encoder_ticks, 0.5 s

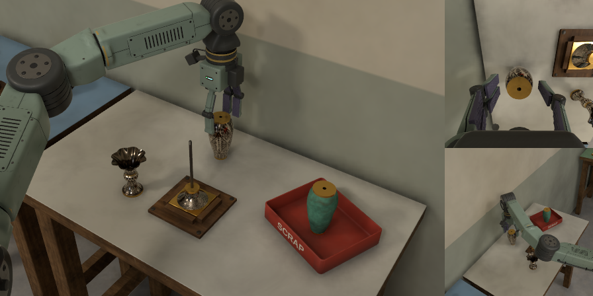R joints -36 108 91 64 74 97 -122, 854 30 908, 0 0 -100, -100 -5 0, 75. Torso joints 577. Base. Camera 58 -570 1604, 63 47 -62, 60 -80 0
1642,3272,3086,2773,2887,3147,664,75,577,0,0,2048

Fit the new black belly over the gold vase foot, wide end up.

1631,3247,3100,2803,2901,3116,652,75,577,0,0,2048
